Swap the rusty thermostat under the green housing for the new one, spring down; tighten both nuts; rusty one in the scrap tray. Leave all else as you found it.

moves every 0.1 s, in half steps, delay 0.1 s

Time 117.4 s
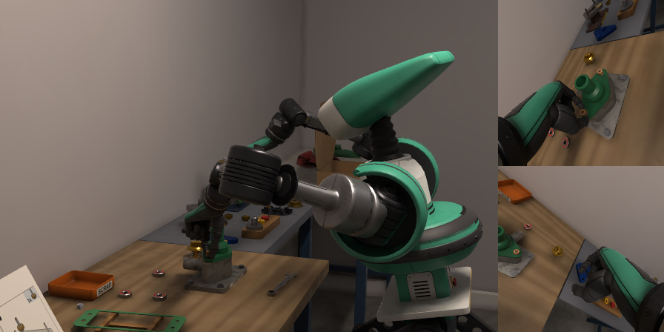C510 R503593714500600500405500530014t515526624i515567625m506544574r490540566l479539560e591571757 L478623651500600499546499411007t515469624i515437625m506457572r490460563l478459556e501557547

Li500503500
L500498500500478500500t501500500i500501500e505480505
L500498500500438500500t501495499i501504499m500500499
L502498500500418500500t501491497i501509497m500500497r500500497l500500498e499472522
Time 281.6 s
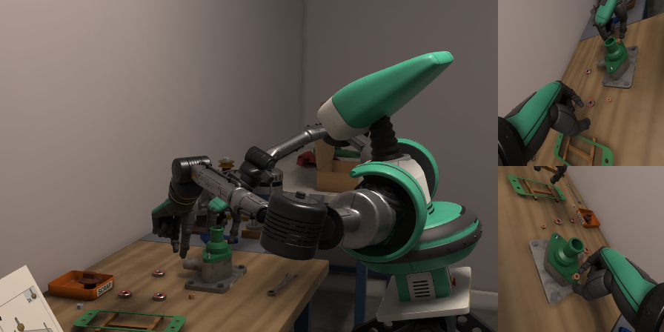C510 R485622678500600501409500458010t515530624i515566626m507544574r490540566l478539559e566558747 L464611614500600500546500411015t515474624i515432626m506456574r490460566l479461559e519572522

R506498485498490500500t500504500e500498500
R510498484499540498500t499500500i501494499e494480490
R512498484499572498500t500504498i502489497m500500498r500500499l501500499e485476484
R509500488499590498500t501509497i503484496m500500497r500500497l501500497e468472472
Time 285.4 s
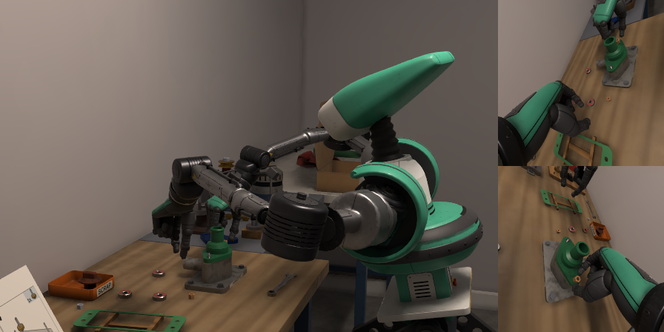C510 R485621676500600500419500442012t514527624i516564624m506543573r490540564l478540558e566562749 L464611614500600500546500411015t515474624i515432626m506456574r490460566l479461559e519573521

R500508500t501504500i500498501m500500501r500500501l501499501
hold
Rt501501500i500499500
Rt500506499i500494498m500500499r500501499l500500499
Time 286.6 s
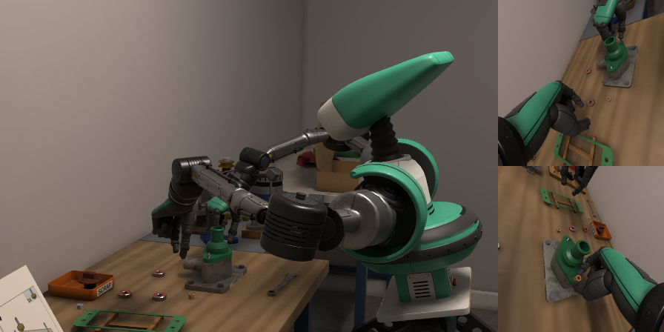C510 R485622677500600500419500442004t515533623i516561625m506543574r490540565l478539559e566562749 L464611614500600500546500411015t515474624i515432626m506456574r490460566l479461559e519573521

R500500500500546500500r500500497l501501497
R502500500500572498500m500500497r500500497e487482487
R502502500500588498500i501491497m500500497r500500497l500500498
R500502500500598498500i502490497m500500497l500500498
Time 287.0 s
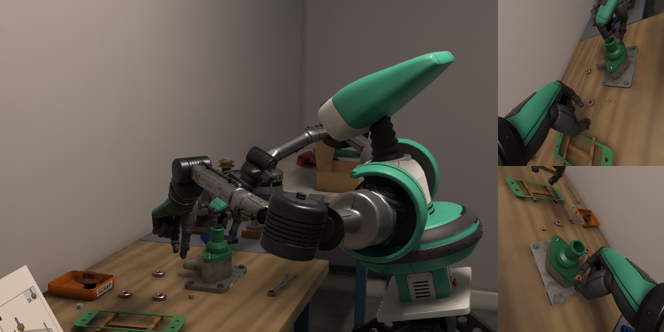C510 R485622677501600500403501475001t515535623i516559625m507544570r490540562l479540556e565559747 L464611614500600500546500411015t515474624i515432626m506456574r490460566l479461559e519572521

R500502502502602499500m500500497r500500497l500500498
R501502502502602499500
R501502502502602499500m500500497r500501498l500501498e432474432
R501502502502602499500e434472422
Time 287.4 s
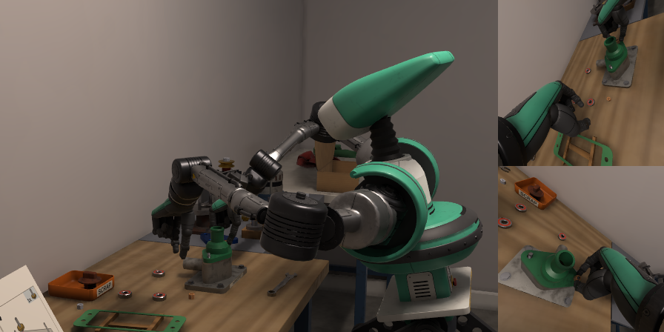C510 R485622677500600499411500546001t514535623i517558625m507544566r490540559l479540553e555554738 L464611614500600500546500411015t515474624i515432626m506456574r490460566l479461559e519572521

R501502502501600496500t504510497i500491497m500500497r500501498l500501498e441478422
R500502500500596498500t504508498i500494498
R498502500500574498500t501503500i500499500m500500501r500500501l500500501
R496502499500548498500t501500500i501502500
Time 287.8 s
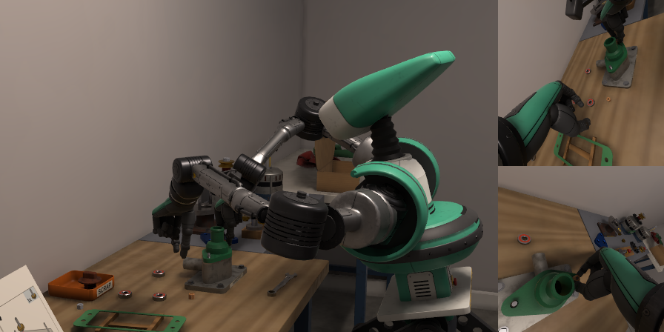C510 R486622677499600500462500592001t512534623i516557624m507544563r491541557l478541551e543550723 L464611614500600500546500411015t515474624i515432626m506456574r490460566l479461559e519572522

R498502500500524498500t501499500i500503500
Ri500502500
hold
hold
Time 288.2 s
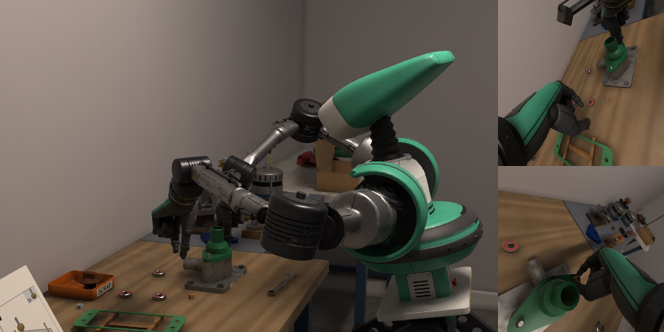C510 R485622677500600500476500597004t511532623i517559624m507544565r491541558l478541553e539551719 L464611614500600500546500411015t515474624i515432626m506456574r490460566l479461559e519572521

R498500500500486500500t502501500
R498500500500470500500
R500500500498444501500
R502500500498420501500t502501499
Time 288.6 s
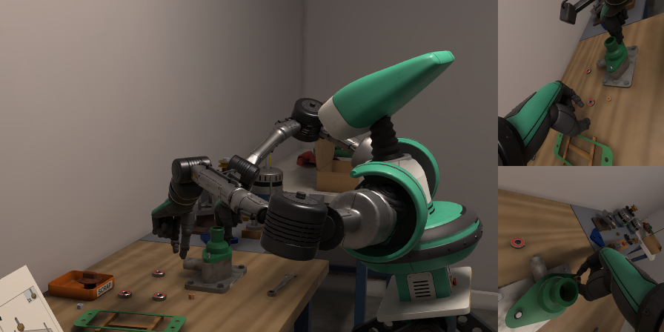C510 R485622677500600500462500592004t512532623i517560625m507544565r491541558l478541553e540551721 L464611614500600500546500411015t515474624i515432626m506456574r490460566l479461559e519572521

R502500500498408501500e555496563
R500500500500406502500
R500500500500406502500t500501500
R500498498498410501500t502499501i499501500m500500509r500499508l501498507
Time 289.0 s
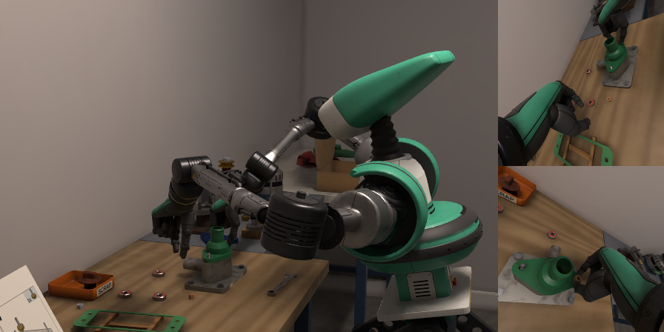C510 R485622677500600500413500550005t514532623i517560625m507544565r491541558l478541553e550551733 L464611614500600500546500411015t515474624i515432626m506456574r490460566l479461559e519572521

R500498498498430501500t502503500i500496499m500500508r500499506l501498506
R500498500500462502500t502508498i501490497m500500502r499501502l500500502
R502500499500524500500t501510497i502488496m500500497r500500497l501500497e485490484
R502500499500582498500r500500497l501500497
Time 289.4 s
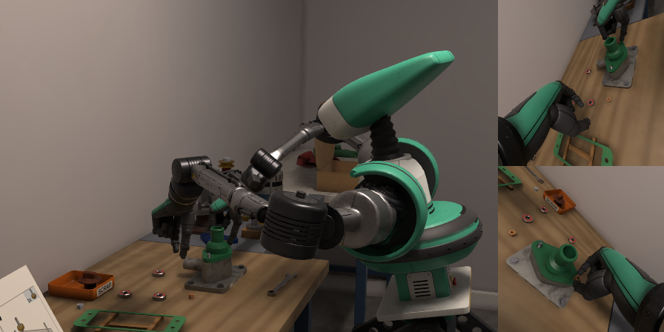C510 R485622677500600500401500513004t516534623i516561625m507544571r490541563l479540557e559555742 L464611614500600500546500411015t515474624i515432626m506456574r490460566l479461559e519572521

R500500498500610498500m500500497r500500497l501501498
R500500500502612499500t501506498i501491497m500500497r500500497l500500498e429478419
R500498500502584500500t503504499i500494498m500500497l500500498
R498498500502552500500t505503500i500497500m500500497r500501497l500500498
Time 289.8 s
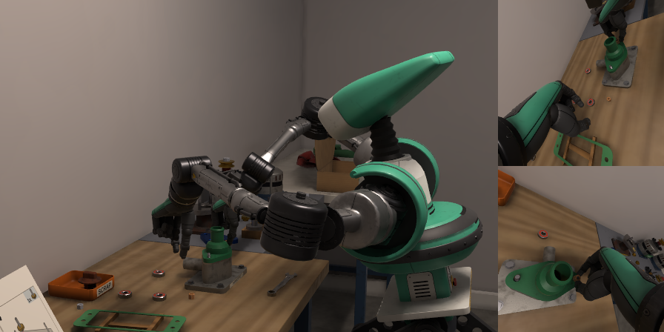C510 R485622677500600499429501571001t512535622i516559624m507544567r490540560l479540554e548551730 L464611614500600500546500411015t515474624i515432626m506456574r490460566l479461559e519572521

R499498498500526500500t506502500i500499500
Rt506501500i500501500m500501499r499501499l500501499
Rt502498501i499503501m499501501r499501501l500501500
Rt499497501i499503501m499500504r500500504l500500503
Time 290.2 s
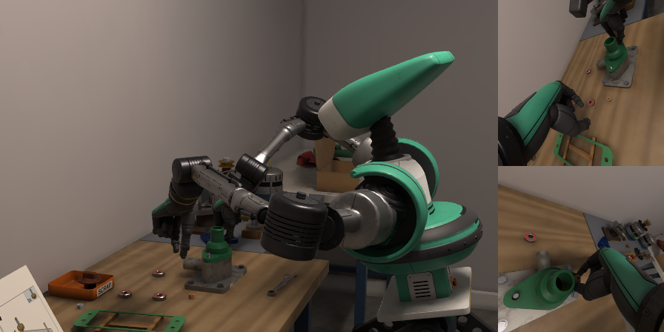C510 R485622677500600499448500585004t516533623i516559624m507544565r490541557l479540552e544550725 L464611614500600500546500411015t515474624i515432626m506456574r490460566l479461559e519572521

R500500502m500499505r500500505l500499504
Ri500502500m500499507r500499507l500499506
hold
Rm500500504r500499503l501499502
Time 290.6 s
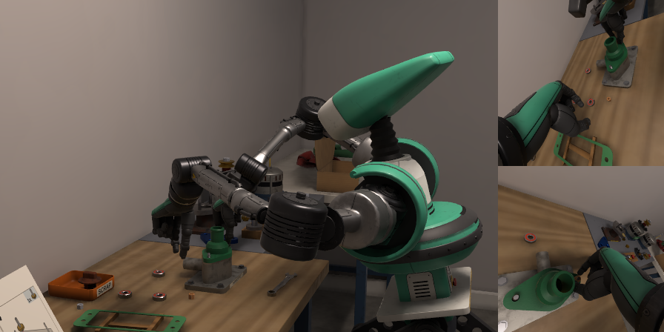C510 R485622677500600499448500585007t516531624i515563625m506543571r490540564l478539558e544550725 L464611614500600500546500411015t515474624i515432626m506456574r490460566l479461559e519572521

R502492500t499494500i500504500r500500501l501500501
R502474500t499493500
R502454509t499496500 L504502509
R507440522 L508510525
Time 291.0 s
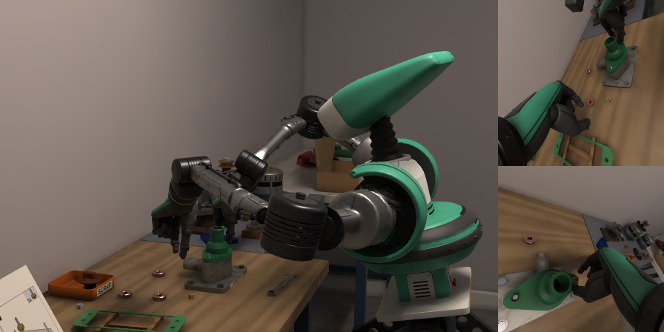C510 R485620677500600500448500585013t515526624i516566625m507543574r490540566l479539559e544549725 L464611614500600500546500411015t515474624i515432626m506456574r490460566l479461559e519572521

R514436536500494500500t500501500 L516520545
R524438547500484500500 L523530567500502500500
R529452548500476500500 L524544570
R531474542500468500500 L519558556
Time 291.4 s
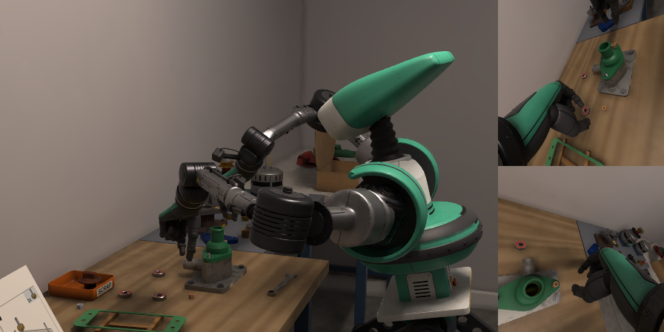C510 R489606685500600500442500581014t515526624i516567625m507543574r490540566l479539560e553546732 L467617625501600500545500411015t515474624i515432626m506456574r490460566l479461559e514571525

R530488536500464500500 L512568534e478504522
R531492532500462500500e568518549 L505570514e489508510
R531492532500462500500 L500560502
R531492534500464502500 L500548498
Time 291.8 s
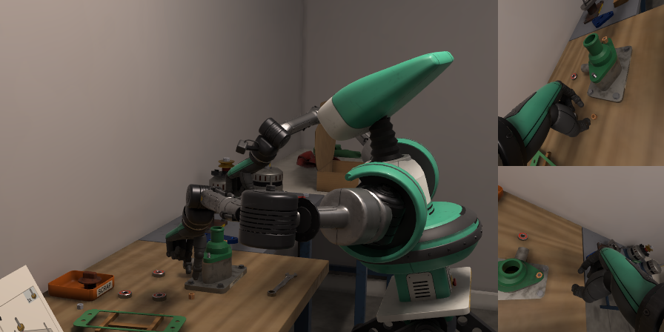C510 R495603693500600500423500563014t515526624i516567625m507543574r490540566l479539560e567549743 L469631631501600500545500411015t515474624i515432626m506456574r490460566l479461559e509572530

R531494534500464502500 L500532498
R529492534500462500500 L500512500
R529492534500462500500 L500502500
R531492534500464500500
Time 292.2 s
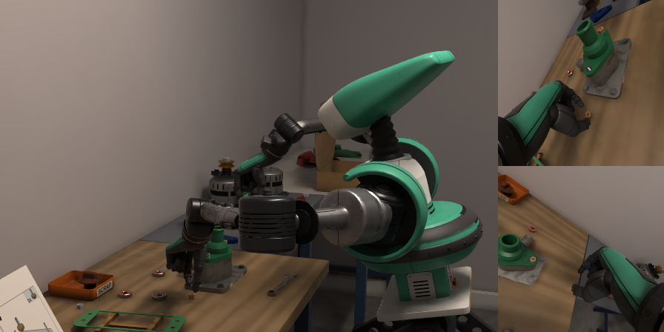C510 R501601701500600500408500540014t515526624i516567625m507543574r490540566l479539560e583556752 L469636631500600500545500411015t515474624i515432626m506456574r490460566l479461559e509574531

R531492534500464502500
R531492534500462500500
R531494534500462500500
R531494534500462500500
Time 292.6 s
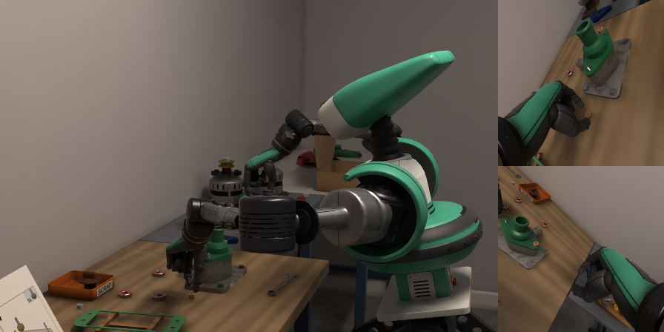C510 R508600708500600500401500514014t515526624i516567625m507543574r490540566l479539560e598566757 L470636631500600500545500411015t515474624i515432626m506456574r490460566l479461559e509574531

R529492534500464500500
R529492534500464500500
R525492531500468500500
R519494523500474500500
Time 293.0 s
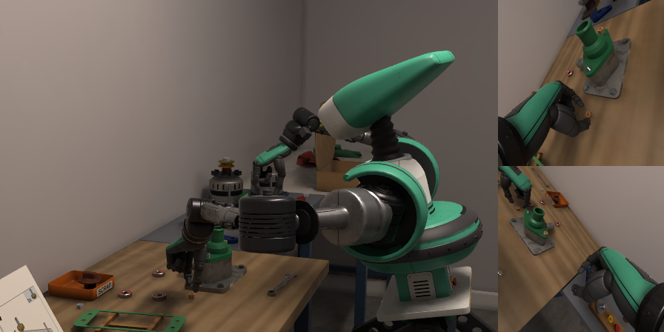C510 R514599715500600500401500488014t515526624i516567625m507543574r490540566l479539560e609575757 L469636631500600500545500411015t515474624i515432626m506456574r490460566l479461559e509574531

R513496513500484500500
hold
hold
R500500500500500500500
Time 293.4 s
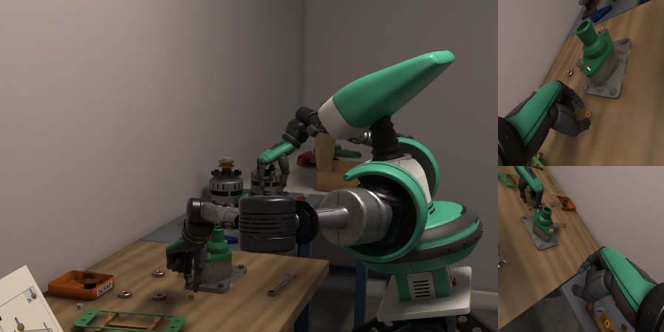C510 R516598718500600500402500478014t515526624i516567625m507543574r490540566l479539560e613578756 L469636631500600500545500411015t515474624i515432626m506456574r490460566l479461559e509574531

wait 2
L500514498500504500500i500502500
L500528498t500495499i500506498m500500499r500500499l500500499
L500528498500504500500t500499500i500502500m500500501r500500501l500500501
L500520500t500499500i500502500m500500501r501500500l500499500
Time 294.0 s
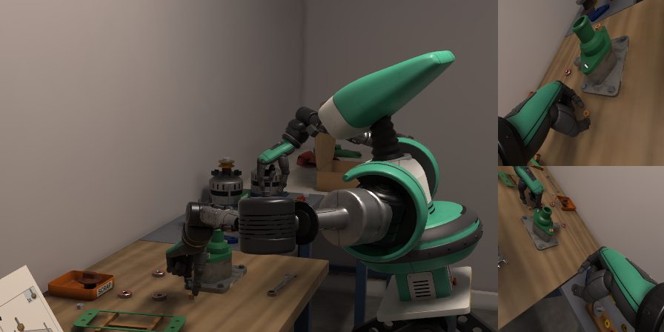C510 R516598718500600500402500478014t515526624i516567625m507543574r490540566l479539560e613578756 L470639630500600500544500410013t515473624i515434625m506456574r490460566l479461559e508575531

Lt500496499i500505499m500500498r500500499l500499499
L500502500t500500501i499500500m499500500r500501500l501500500
Lt500499500i500501500m499500500r499500500
Lt501495499i501505499m500500499r500500498l500500499
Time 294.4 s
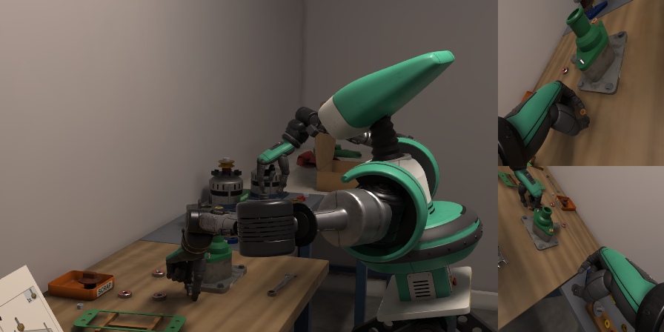C510 R516598718500600500402500478014t515526624i516567625m507543574r490540566l479539560e613578756 L470642630500600500543500410009t515470624i515437625m506457573r490460566l479461559e508576531

Lt500492498i501509498m501500497r500500497l500500497
Li501508498m501500497r500500497
Lt500494499m500500497r500500497l501499497
Li501506499m500500497r500500497
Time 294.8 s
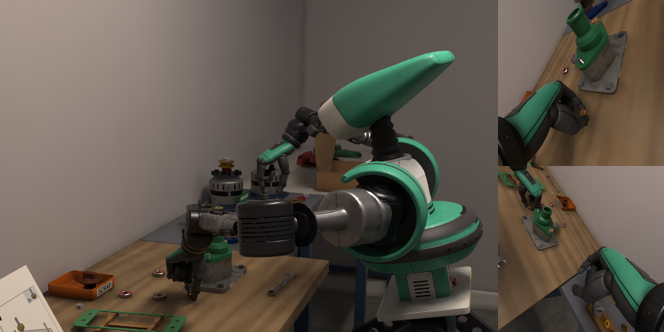C510 R516598718500600500402500478014t515526624i516567625m507543574r490540566l479539560e613578756 L469642630500600500543500410002t515466623i516442624m507457571r490460563l479461557e508576531

L500496500m500500497r500500497l501499498
L500486500t501493498i501507498m500500497r500499497l500500498
L500472500t501492498i501508498m500500497l500500498
L502458499500502500500m500500497r500499497l500500498
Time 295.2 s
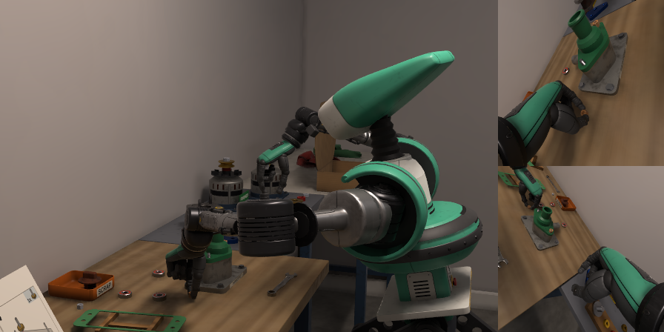C510 R516598718500600500402500478014t515526624i516567625m507543574r490540566l479539560e613578756 L469640630500600500543500410002t515466623i516442625m507456567r490460559l479460554e508576531

L502448499500504500500m500500497l500499498
L500426500500506500500e504476499
L501410504500510500500i501508497m500499498r500499499e504470501
L512410526500514500500e489470518
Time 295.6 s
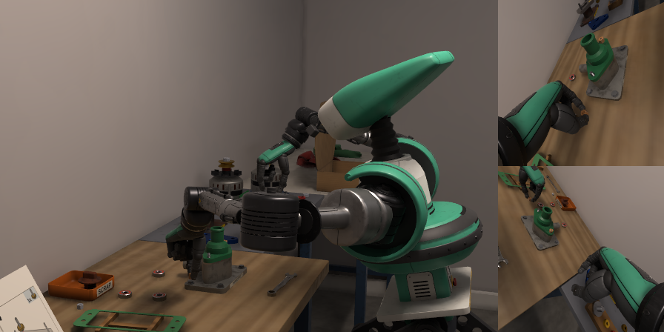C510 R516598718500600500402500478014t515526624i516567625m507543574r490540566l479539560e613578756 L469627630500600500540500408002t515466624i516442625m507456564r490459557l478459551e509573530

R500498500 L525424551500516500500e479466534
L532462573498516500500r499498499
L536490583500516500500
L529506569500512500500
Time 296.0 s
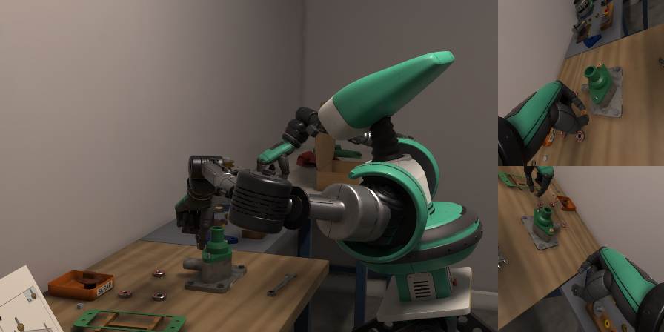C510 R516598718500600500402500478014t515526624i516567625m507543574r490540566l479539560e613578756 L474615642500600500529500404002t515466624i516443625m507455563r490457556l478459551e505566536

L520506544500508500500
L511502521
hold
hold
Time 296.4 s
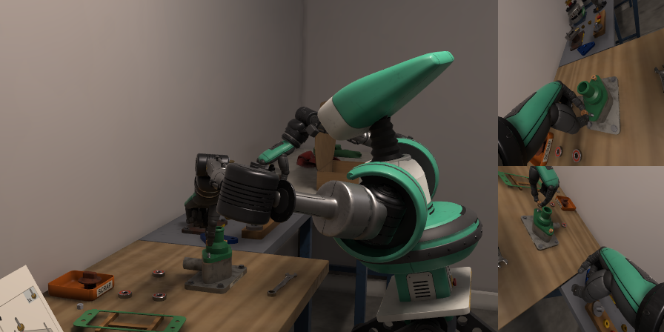C510 R516598718500600500402500478014t515526624i516567625m507543574r490540566l479539560e613578756 L478616650500600499524499403002t515466624i516443625m507455563r490457556l478459551e500564545

hold
L500502500
L504504501
L504508501
L502510500
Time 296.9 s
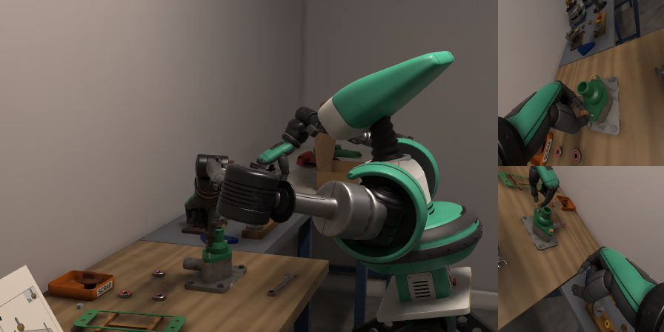C510 R516598718500600500402500478014t515526624i516567625m507543574r490540566l479539560e613578756 L478616651500600500524500403002t515466624i516443625m507455563r490457556l478459551e500565545

L500510500
L500510500
L500510500
L502510499
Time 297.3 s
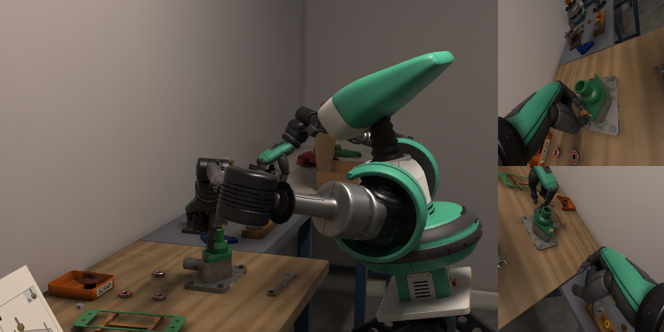C510 R516598718500600500402500478014t515526624i516567625m507543574r490540566l479539560e613578756 L478618651500600500524500403002t515466624i516443625m507455563r490457556l478459551e500565545

L502510499e500500500
L500510500e500500500
L500510500
L500508500
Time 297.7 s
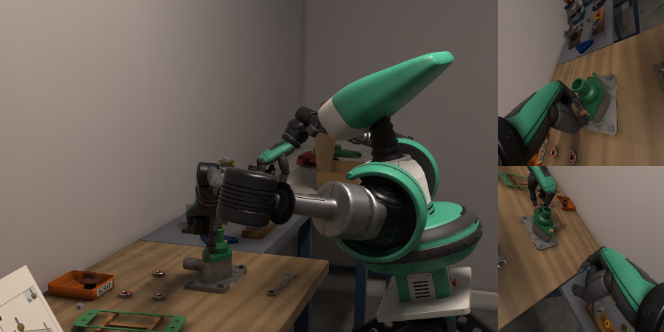C510 R516598718500600500402500478014t515526624i516567625m507543574r490540566l479539560e613579756 L479621651500600500524500403002t515466624i516443625m507455563r490457556l478459551e500566545

R500500500 L500498500
hold
hold
hold
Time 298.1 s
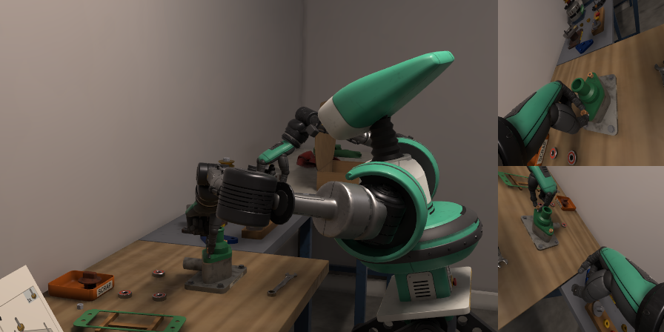C510 R516598718500600500402500478014t515526624i516567625m507543574r490540566l479539560e613578756 L478621651500600500524500403003t515466624i516443625m507455563r490457556l478459551e500566545

hold
hold
L496508499502488500500t502493498i501506498
L495514497502470499500t501497499i501503499
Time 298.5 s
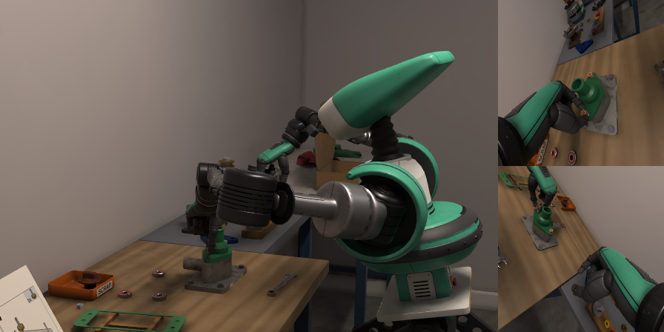C510 R516598718500600500402500478014t515526624i516567625m507543574r490540566l479539560e613578756 L479621651500600500524500403003t515466624i516443625m507455563r490457556l478459551e500566545

L497510497500446498500t500501500i500499500
Re500500500 L500504498500426500500t499502500e495490513
L502500499500412500500t499502500i499500499
L500500500502400500500
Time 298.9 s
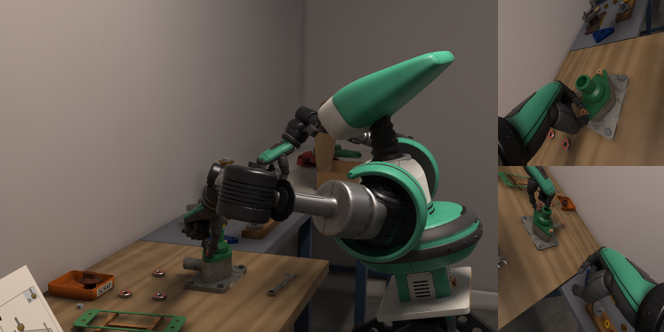C510 R516598718500600500402500478014t515526624i516567625m507543574r490540566l479539560e613578756 L478623650501600500556500417005t516467624i516440625m507455563r490457556l478459551e500565546

L500498500502394500500
L500498500502392500500i500502500e477474595
L502498500500390500500e480474608
L502500500498390500500e489472615
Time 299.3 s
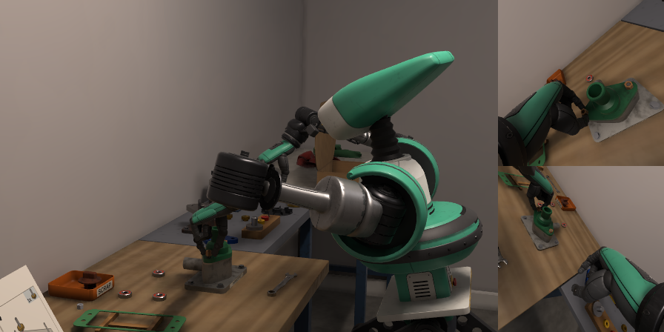C510 R516598718500600500402500478014t515526624i516567625m507543574r490540566l479539560e613578756 L478623650500600501597500478006t515468623i516440625m507455563r490457556l478459551e495560559

L501500502500392498500e496480610
L502500500500392498500t500499500e510466603
L502500499499408498500t500501501i500499500m499501512r501503510l501502508e522452586
L502498500498436500500t501496500i501504499m500501511e524456561
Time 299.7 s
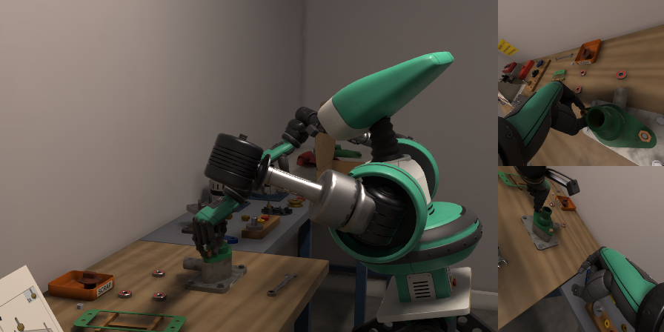C510 R516598718500600500402500478014t515526624i516567625m507543574r490540566l479539560e613579756 L478623650500600501584500554006t515469624i516440625m507455563r490457556l478459551e494555581

L502500500500490500500t501491498i501509497m500500505r500501505l501501504
L500498500500556500500t502488496i502512496m500500497r500500497l500500498e507480465
L500502498498600500500t501490497m500500497r500500497l501500497
L500500498498614500500m500500497r500500497l501500498
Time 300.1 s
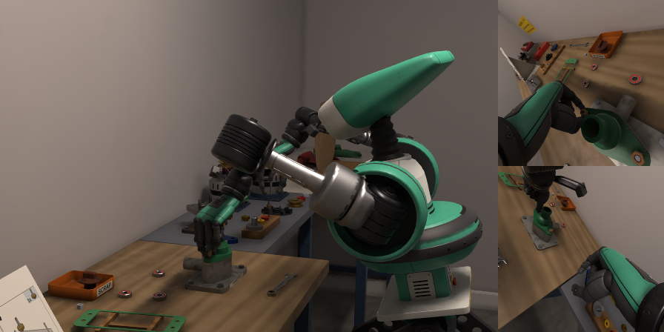C510 R516598718500600500402500478014t515526624i516567625m507543574r490540566l479539560e613578756 L478623650499600500579500561002t515466624i516442624m507456570r490459563l479461557e497548585

L500498500500614500500m500500497r500500497l501499498
L500498500500614500500m500500497l500500498
L502500500500614500500m500500497r500499497l500500498e514530392
L502500499500612500500m500500497l500500498
